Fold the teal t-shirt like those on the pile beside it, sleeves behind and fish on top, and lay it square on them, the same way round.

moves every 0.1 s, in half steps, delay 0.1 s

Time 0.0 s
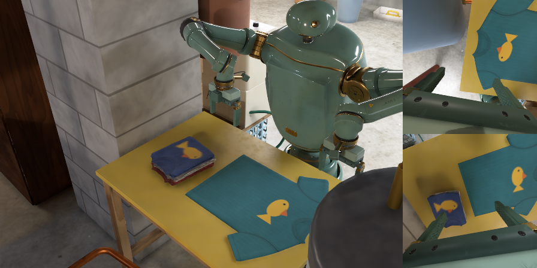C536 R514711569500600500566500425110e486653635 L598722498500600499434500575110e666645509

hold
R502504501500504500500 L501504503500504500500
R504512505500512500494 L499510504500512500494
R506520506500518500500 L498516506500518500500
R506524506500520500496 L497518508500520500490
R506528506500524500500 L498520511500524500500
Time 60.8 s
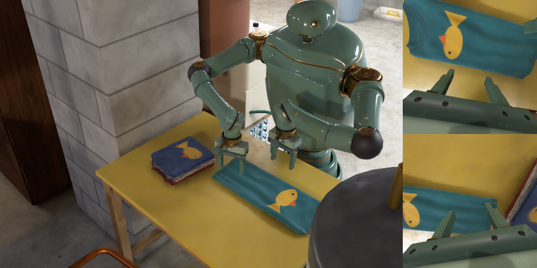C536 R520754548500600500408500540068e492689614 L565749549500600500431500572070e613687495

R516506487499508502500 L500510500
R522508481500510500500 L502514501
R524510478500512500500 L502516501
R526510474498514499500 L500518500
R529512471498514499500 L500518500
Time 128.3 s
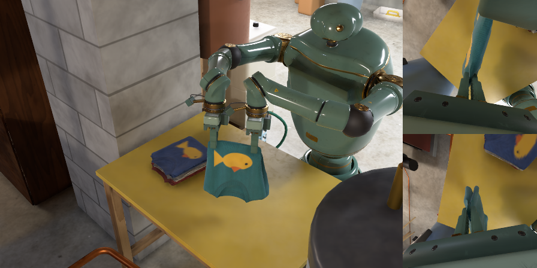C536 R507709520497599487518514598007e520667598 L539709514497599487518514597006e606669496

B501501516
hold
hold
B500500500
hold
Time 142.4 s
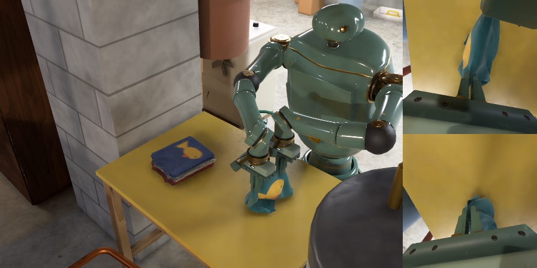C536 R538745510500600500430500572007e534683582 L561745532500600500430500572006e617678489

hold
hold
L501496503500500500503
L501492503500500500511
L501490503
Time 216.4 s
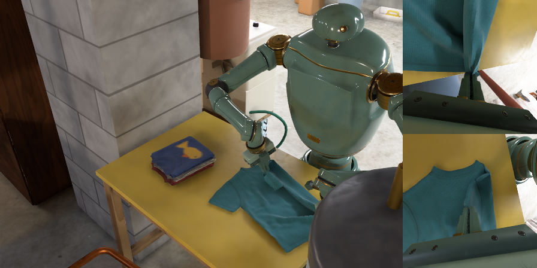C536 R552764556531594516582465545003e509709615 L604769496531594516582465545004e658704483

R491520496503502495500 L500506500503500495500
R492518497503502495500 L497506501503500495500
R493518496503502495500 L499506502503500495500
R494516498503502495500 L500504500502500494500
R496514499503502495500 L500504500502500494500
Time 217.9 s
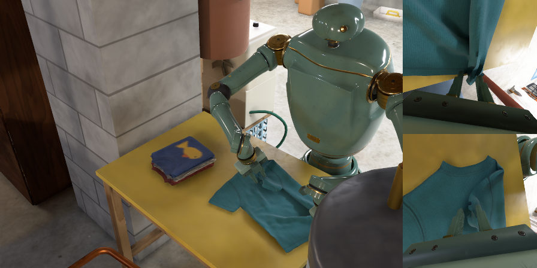C536 R546770553537591519581458542032e511710613 L601770494537591519579458544032e652704483

R475476486498500503500 L476478489498500503500
R476474489497500505500 L474474488497500505500
R478476490497500508503 L476474489497498508503
R476474489495500511500 L476474489495498511500
R474474488495500511500 L473474487493498510500
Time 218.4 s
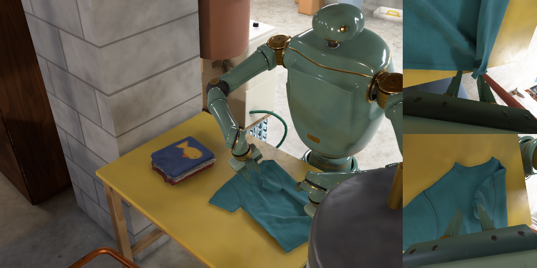C536 R540763550532593517583464543035e509705612 L595764491532593517581464546035e649701482

R469476485495500511500 L469476485493500510500
R466482483494500513500 L468480484494500513500
R464488481492500512500 L466488483494498513500
R461494479493500510503 L464494481492498512503
R458498477495500511500 L462498482493498510500
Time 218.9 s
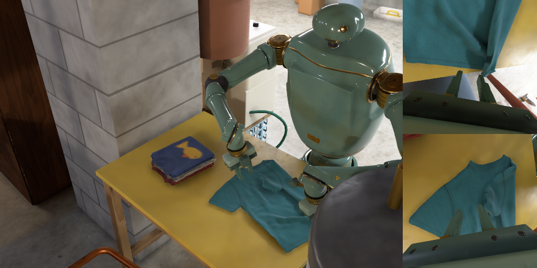C536 R531759545522597511586475545037e508700611 L586759487522597511584476549036e646700482

R456500476494500513500 L462500482495498511500
R454500475494500513500 L462500482494498513500
R454498475495500511500 L462498482492500512500
R454500475493500510500 L462498482493500510500
R456500476493500510500 L462500482495500511500
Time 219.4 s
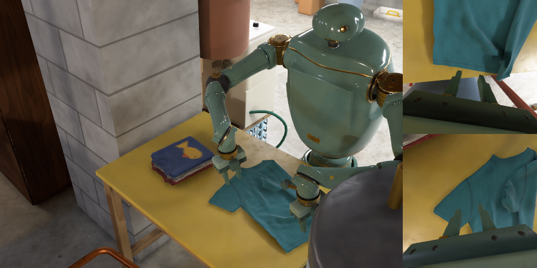C536 R518760538513599506588486546038e510697607 L575759481512599506585486551038e641702483

R461502479495500511500 L463500483495500511500
R465504480495500511500 L465502484495500511500
R466510483493500510500 L467508485493500510500
R469516485493500510500 L468514486493500510500
R474520488496500509500 L472516489496500509500
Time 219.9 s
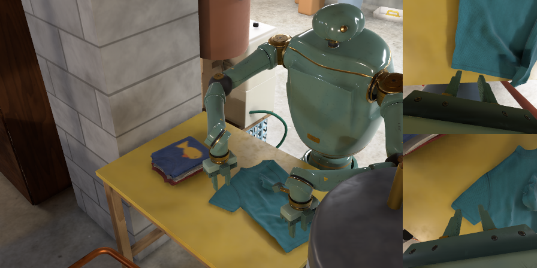C536 R509762533504600502589496546038e512697604 L566761477503600502586496551038e636705485

R478518490496500509500 L476516489497498508500
R487512494 L487510494497500505500
L496502499
hold
hold
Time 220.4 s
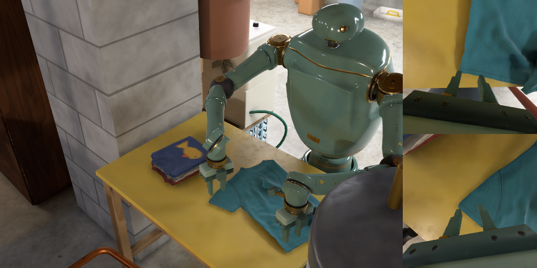C536 R506765531500600500589500546038e513699603 L563764475500600500586500551038e634706486

R499504502 L500506500
R501512503 L501514503
R501518503 L501520503
R501518503 L501524503
R499520504 L501526503500498500500
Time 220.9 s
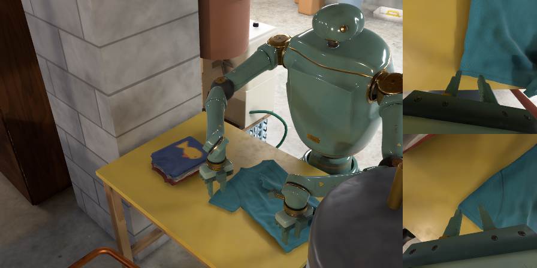C536 R506768532500600500589500546038e514701603 L562768476500600500586500551038e634708487

R499522504 L499524504
R501518503 L499520502
R501514503 L501518503
R501508503500502500500
hold
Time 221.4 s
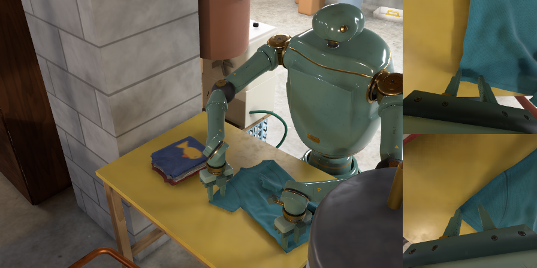C536 R505773532500600500589500545038e515703603 L562773476500600500585500552038e633711488

L500498500
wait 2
R500500500 L502502501
R502504501 L502504501
R502506501 L500506500
R500504500 L500506500
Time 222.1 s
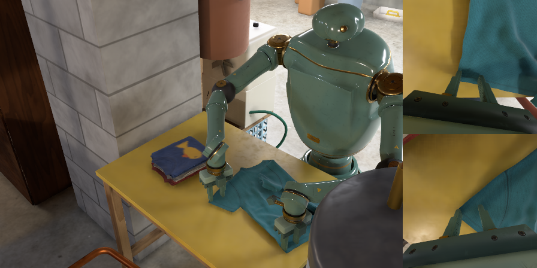C536 R506774532500600500589500545038e515704603 L562774476500600500585500552038e633711488

R500504500 L502506501
R500504500
R500506500
R500506500
R500506500 L502506501
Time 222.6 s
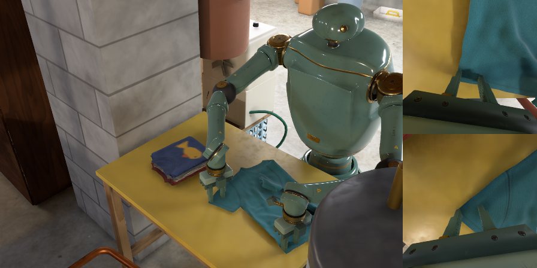C536 R506775532500600500589500545038e515704602 L562774476500600500585500552038e633712488

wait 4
R500506500500500500494 L502506501500500500495
hold
L502506501500500500497
R499504502
R499504502500500500494 L500506500500500500496
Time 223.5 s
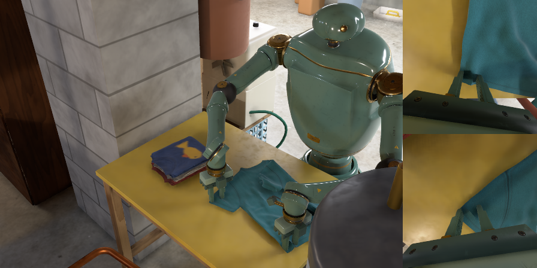C536 R506775532500600500589500545032e515704602 L562774476499600500585501552030e633712488

R500506500
hold
hold
R500506500500500500494 L502506501500500500494
hold
hold
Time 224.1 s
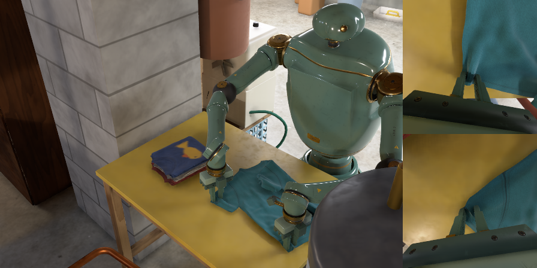C536 R506775532500600500589500545020e515704602 L562774476499600500586501552020e633712488

hold
R499504502
hold
R499506502
hold
hold
hold
hold
hold
hold
hold
hold
hold
hold
hold
hold
hold
hold
L500508500
hold
L502506501
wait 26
R499506502500500500494 L500506500500500500494
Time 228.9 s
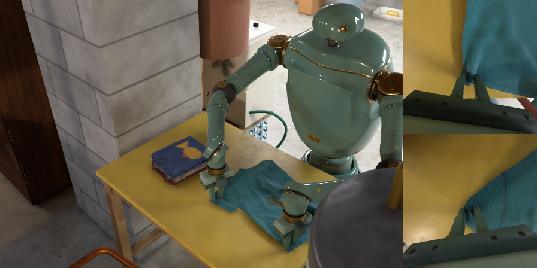C536 R506775532500600499589500545020e515704603 L562774476499600500586501552020e633712488

hold
R500506500500500500497 L502506501500500500497
hold
hold
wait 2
R501506503502500501494 L500506500501500498494
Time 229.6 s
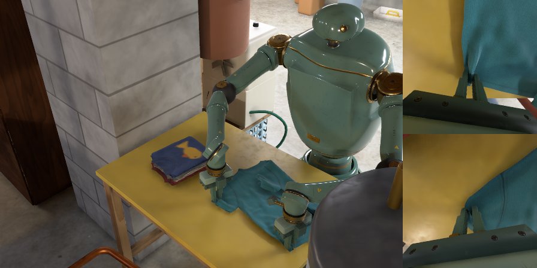C536 R506775532500600499589500545012e515704603 L562774476499600499586501552012e634712488

R501506503502500501494 L500506500501500498494
R499508502500500500495
hold
hold
hold
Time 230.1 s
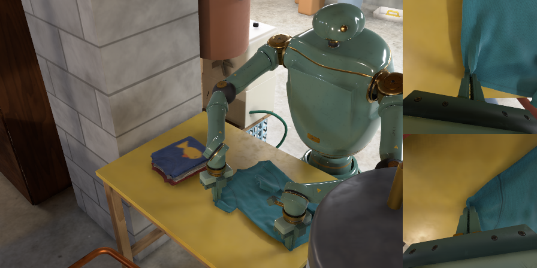C536 R506775532500600499589500545002e515704603 L562774476500600500586500552004e633712488

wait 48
R502498501502500501500 L502504501
R503488502 L502500501
R505478503 L502498501499500502500
R507472504 L502496501
R508472505500498500500 L503494502499500502500
R508474505 L503492502498500503500
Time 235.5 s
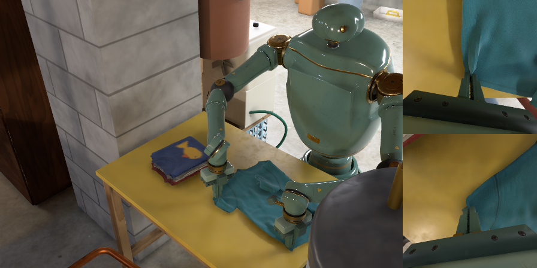C536 R507770533499600500589501546002e513702604 L562774476499600499586501552004e634711488

R510472507499498502500 L502492501
R514472507 L502492501498500503500
R515472510501498503500 L503492502497502505500
R518470509501496503500 L505492503498500506500
R521470511498496503500 L505492503498500506500
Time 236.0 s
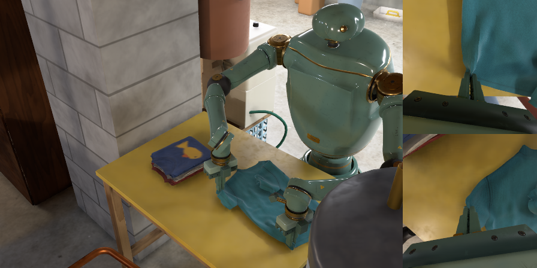C536 R510763535497600499588503547002e510697607 L563772476495600497586506551004e638711487

R523472513498496503500 L505492503496500507500
R525472514498496503500 L505492503496500507500
R526474515498496503500 L507492504497500508500
R528478516498496503500 L507492504495500508500
R530482517499494504500 L507494504495500508500
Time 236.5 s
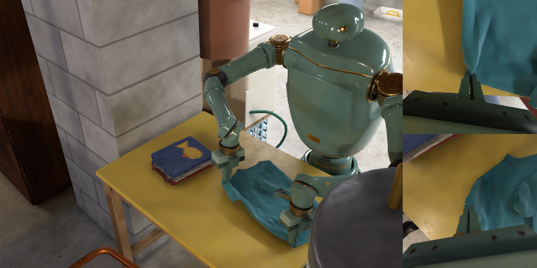C536 R516756538494600497586507551002e506694612 L564770477489599494585513551004e643711486

R531484518498494506500 L507494504495500508500
R533486519497494505500 L507494504495500511500
R535488520497494505500 L508494505495500511500
R536490521498494506500 L509496504493500510500
R536494521498494506500 L509498504493500510500
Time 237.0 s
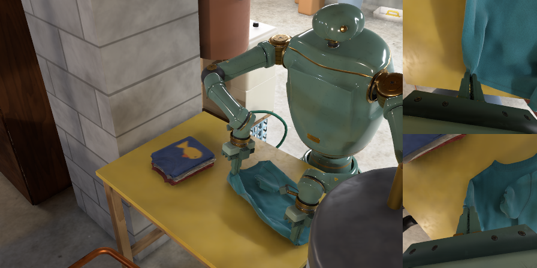C536 R525752543489599493583513555002e505692614 L566768478480597489583523550004e650711485

R536498521498494506500 L508498505495500511500
R536502521499494504500 L508498505495500511500
R536504519499494504500 L508500505495500508500
R536508519498494506500 L510502507495500508500
R535512520498494506500 L510502507493500510500
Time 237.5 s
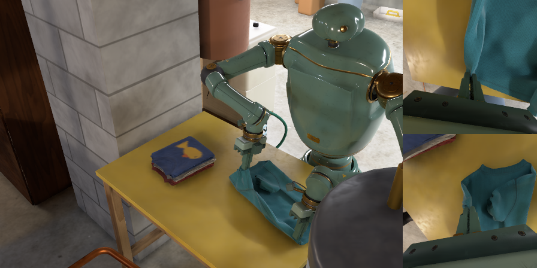C536 R534752548484598491579518559002e505692614 L568768479472594483581533549004e657712486

R533514519497494505500 L508500505493500510500
R531514518497494505500 L508500505496500509500
R530516517499496504500 L508502505496500509500
R530518517499496504500 L508502505495500508500
R528520516498496506500 L508502505495500508500
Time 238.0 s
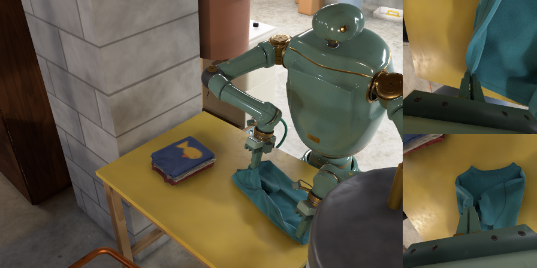C536 R542756553480597489575523562002e506695613 L571769481464591479578542547004e663713486

R523520515498496506500 L508504505495500508500
R523520513498496506500 L508504503496500509500
R521522511499496504500 L507504504496500509500
R518522512498496503500 L507504504495500508500
R517522511498496503500 L506506506496500507500
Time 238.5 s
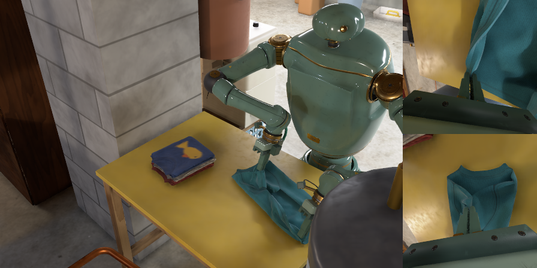C536 R548762557475596487571527564002e508698611 L572770482456586475574550545004e668714488

R516522508498496506500 L505506503496500507500
R514522507499496504500 L505506503496500507500
R512520508499496504500 L505506503496500507500
R510518507498496503500 L503504502497500505500
R507510504
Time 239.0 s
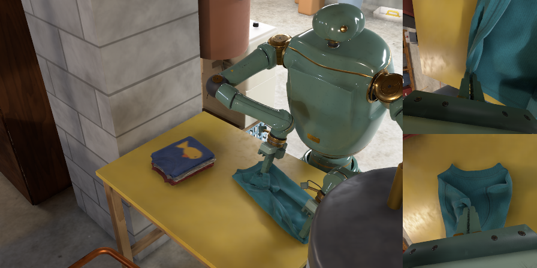C536 R552768559472595484568531567002e510701609 L573772483451582471571557543004e671715489

hold
hold
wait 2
L500502500
hold
hold
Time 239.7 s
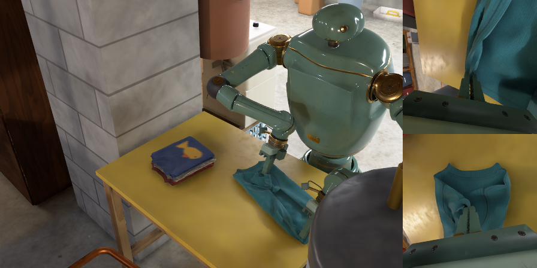C536 R552769559472595484568532567002e510701609 L573772482451582471570557542004e671715489

hold
R505498503502498497500 L504498501499502502500
R510498507504498493500 L506496502
R513500509504500493500 L505498503
R513502509504500493510 L504502505502500501506
R510502507504498493508 L505502503
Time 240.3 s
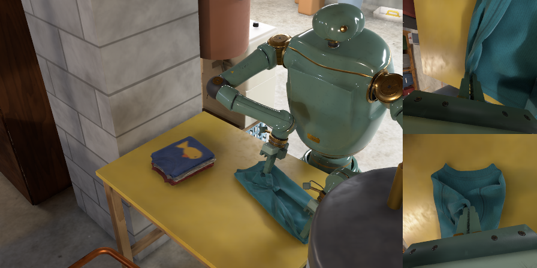C536 R555769561476596487569526568012e510702609 L574772483450582471570558542010e673714489

R507502504503496495505 L505500503500500500508
R505500503503498495500 L505500503
R505498503503500495512 L508500505501500498506
R509492504503500495500 L514494507502500497500
R514486507504500493500 L518490509503500495503
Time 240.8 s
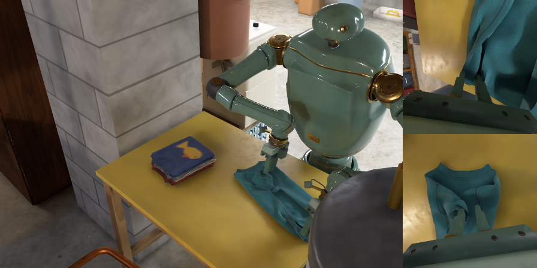C536 R556769562481598489569521570023e509703610 L576771484450582472571557542023e674713489

R515478510507500490500 L523478513505500492500
R514472512509500487500 L526468515508500484500
R511462509508498484500 L527458518513500477500
R504456508509496482503 L526450519517500470500
R498450506510496485500 L520446518519500467500
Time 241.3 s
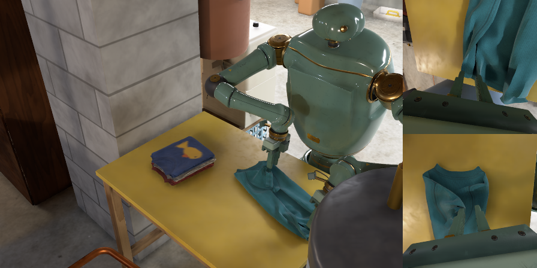C536 R559761564494600496569507572025e507701613 L583762488464591480578541547026e674707486

R495452504508496488500 L511448512518500469500
R496468502504498493500 L506466506511500479500
L502486504
hold
hold
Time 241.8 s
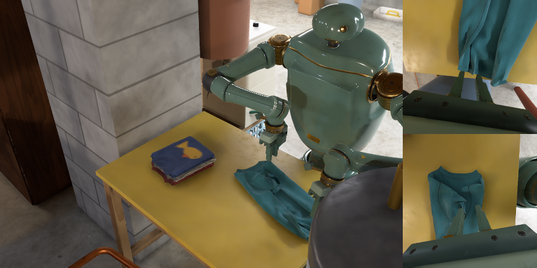C536 R558754564499600500568500573026e506697614 L585755490478597488583525549026e668704484

L500498500
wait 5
R498498496501484498500 L496508499503500495495
R493496493499468497500 L491516496505502489490
R489494491498462499500 L486520493506502487500
R491494492500464500500 L486518496505500489495
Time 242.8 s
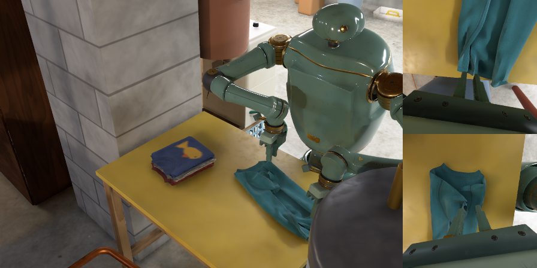C536 R557754563500600500557500582026e505695614 L583758489483598491585519549016e663705484

R494494491500464500500 L488518497505500489500
R492496490500464500500 L489518495507500490497
R489496491500464500500 L487518494508500488500
R491494492500462500500 L486518496505502489500
R491494492500462500500 L491516496503502492500
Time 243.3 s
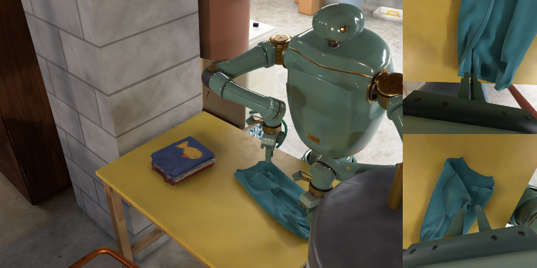C536 R555752561500600500526500597026e505691613 L579763487494600497586507550006e654707484

R491496492500464500500 L496516499503500495494
R492494490500464500500 L498516499502500497500
R492494490500464500500 L497516498501500496500
R491496492498464499500 L497514498501500496500
R491496492498466499500 L496512499502500497500
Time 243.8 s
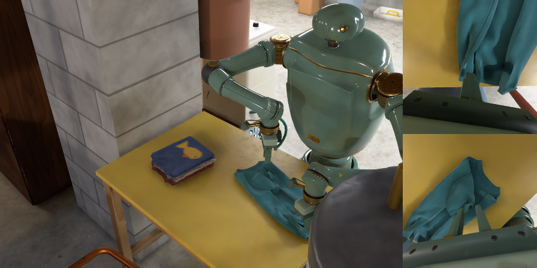C536 R553751558500600500491500600026e505687612 L578768487499600499587501550000e650709485

R493496496500478500500 L500508500
hold
hold
L500498500
hold
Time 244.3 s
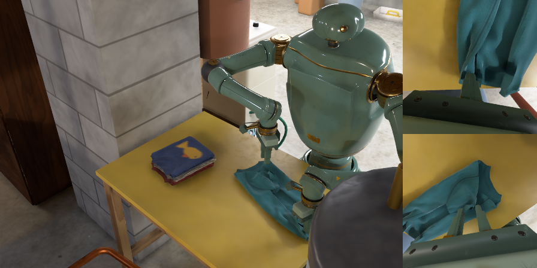C536 R552751557501600500478500598026e505686612 L578769487500600500587500550000e650710485

L500500500
L500502500
hold
L501502503
L501502503
L502504501
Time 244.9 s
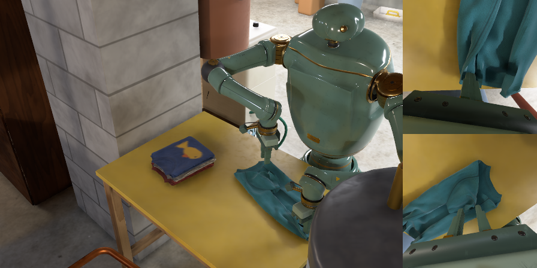C536 R552751557501600500479500598026e505686612 L578770487500600500587500550000e650710485

hold
L500502500
hold
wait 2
L501502503
L501508503
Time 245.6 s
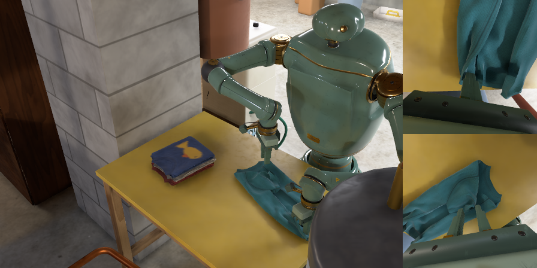C536 R552751557501600500479500598026e505686612 L578770486500600500587500550000e650710485

L502510501500498500500
L500508500
L500504500
hold
hold
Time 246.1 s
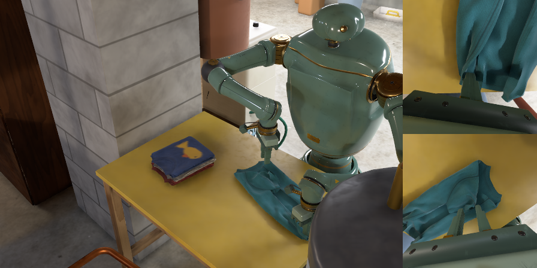C536 R552751557501600500479500598026e505686612 L577773487500600500586500550000e650711485

hold
L500500500
L500502500
hold
L502502501
L502502501
hold
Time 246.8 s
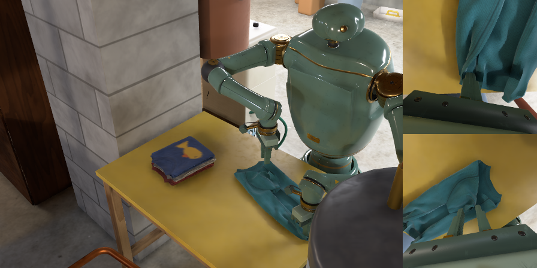C536 R552751557501600500479500598026e505686612 L577773487500600500586500550000e650712486

hold
L500502500
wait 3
L498502499
L497502498
L492500497
L489502495
L488502492
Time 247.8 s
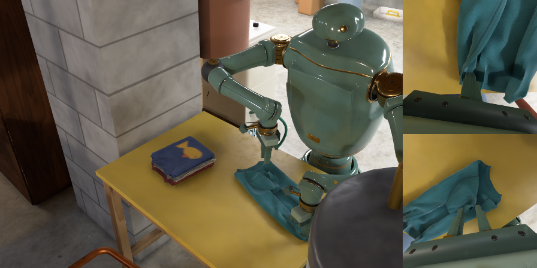C536 R552751557501600500479500598026e505686612 L576773486500600500586500551000e648712486

L488500492
L489502495
L489502495
L493502496
L495502497
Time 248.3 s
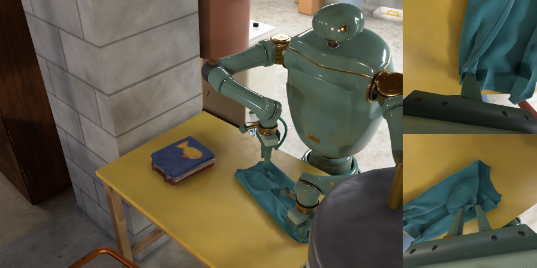C536 R552751557501600500479500598026e505686612 L573773484500600500586500550000e645712486

hold
hold
hold
R499500497497494501500 L501488503
R497502493494486501500 L499474504500500500510
R497502493494480501500 L499466504500500500506
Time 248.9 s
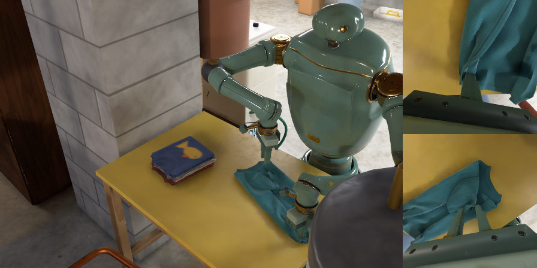C536 R551751557500600499476501597026e505686612 L573772484500600500586500550000e645711486

R497500493494478501500 L499466504
R496500492494476501500 L501466503500500500505
R494502491493476500500e497490505 L501468506500500500506
R494504491493474500500e496492507 L503476517498500499500
R494502491492472502500 L507484529496500499503
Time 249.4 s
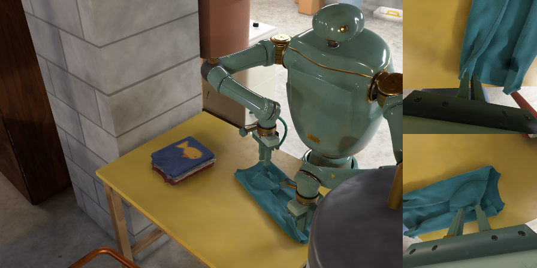C536 R550752554501600493456506589026e504684613 L573763486500600500586500551006e646707484

R493502488492470502500 L510486533
R493502488490468501500 L510488533496502499500
R493502488490466501500 L510488533496502499500
R493502488490466501500 L510488533496500499503
R493502488490466501500 L510486533496500499500
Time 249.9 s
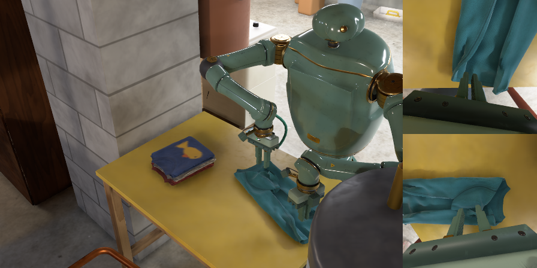C536 R548753551503599486431512572026e503684616 L575760494500600495587502550011e646705483

R493504488490466501500 L510488533496500499500
R493504488490464501500 L510488533496500499500
R494502487490464501500 L510488533496500499504
R494502487489464502500 L509488534
R493504488489464502500 L510488535497500498500
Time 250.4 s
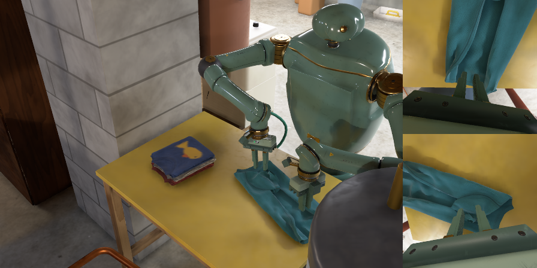C536 R546753548508597479412517544026e502685618 L578757503500600491587504550015e645703483

R495504489490464501500 L510488533496500499500
R493502488490462501500 L510488533496502499503
R493502488490464501500 L510488533496502499500
R493502488490464501500 L510488533496500499500
R495502489490466501500 L510488533496500499500
